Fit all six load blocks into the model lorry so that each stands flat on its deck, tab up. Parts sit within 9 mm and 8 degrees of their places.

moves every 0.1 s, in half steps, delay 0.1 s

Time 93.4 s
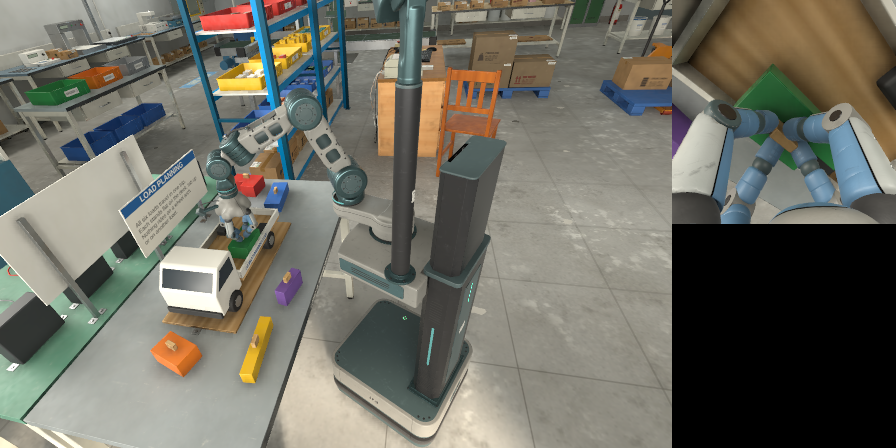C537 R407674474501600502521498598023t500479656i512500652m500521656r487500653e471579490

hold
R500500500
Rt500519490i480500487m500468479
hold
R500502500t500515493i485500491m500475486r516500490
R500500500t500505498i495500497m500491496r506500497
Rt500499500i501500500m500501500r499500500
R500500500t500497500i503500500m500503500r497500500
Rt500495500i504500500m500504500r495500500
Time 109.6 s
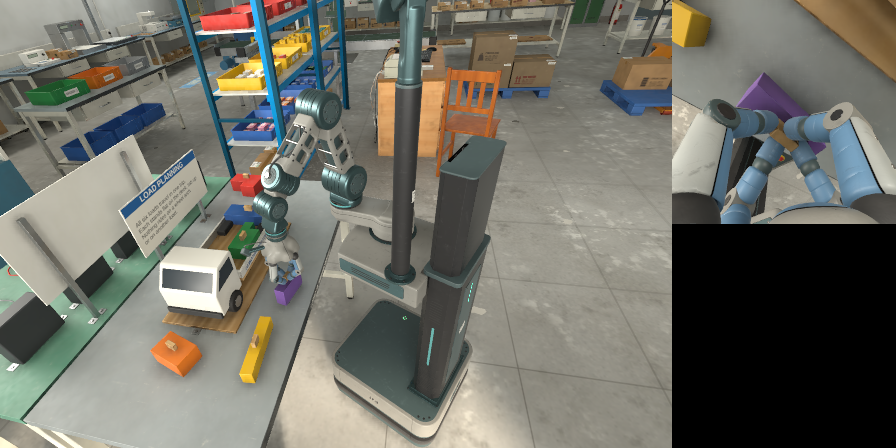C537 R447687438500600500540500592023t500479655i513500652m500521656r488500652e484575480

R492414514499494498500
R482398529500486500500
R468392544500474500500
R456400563502460499500
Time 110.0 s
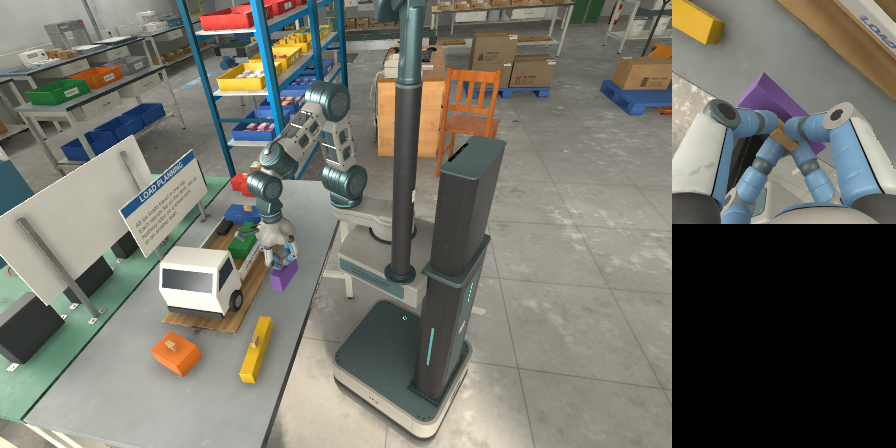C537 R444669442500600499533501594023t500479655i513500652m500521656r488500652e491572490

R445414577502446499500
R441434584502436499500
R438450588500428500500
R438464588501424502500
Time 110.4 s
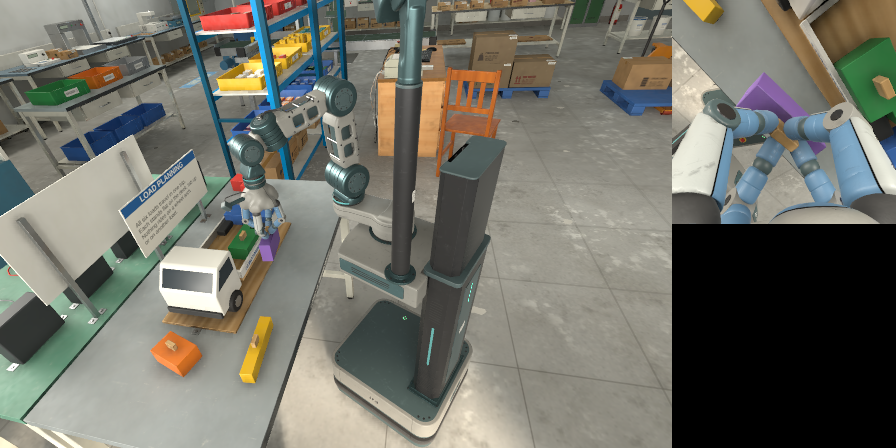C537 R433652458500600499493501600023t500479655i513500652m500521656r488500652e493573496

R440474587501424502500
R442482583503424501500
R441488584503424501500
R439492585501424502500
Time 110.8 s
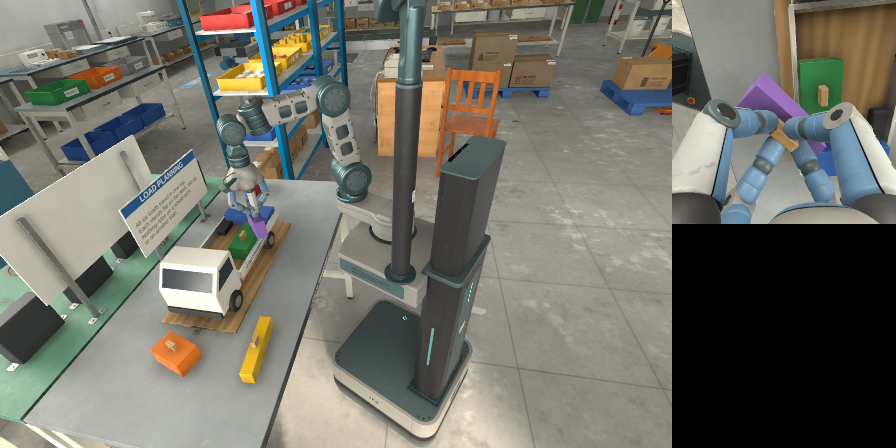C537 R420647476500600499441501581023t500479655i513500652m500521656r488500652e487574498

R438494588501426502500
R436504592501428502500e449524528
R436514589501434502500
R448532573501450502500
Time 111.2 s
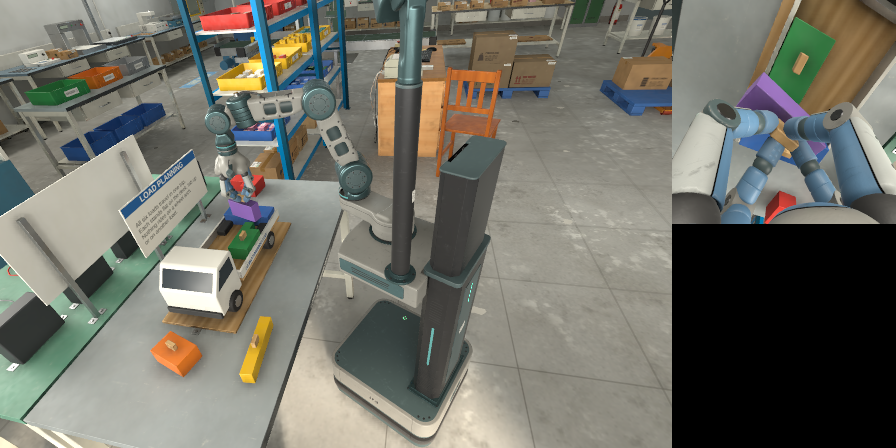C537 R407647494501600499408501540023t500479655i513500652m500521656r488500652e476579504

R464544549501468502500
R482542525501484502500
R494530510
R498514501
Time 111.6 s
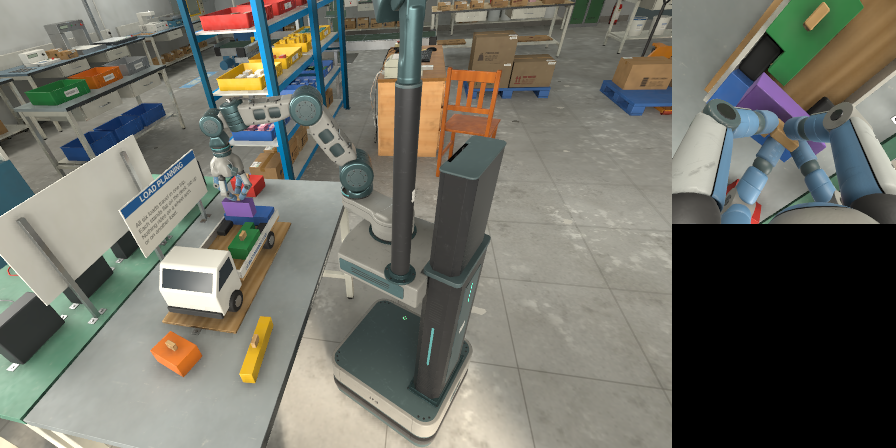C537 R400655504500600499402501520023t500479655i513500652m500521656r488500652e471582506

hold
hold
hold
R502502499501500502500
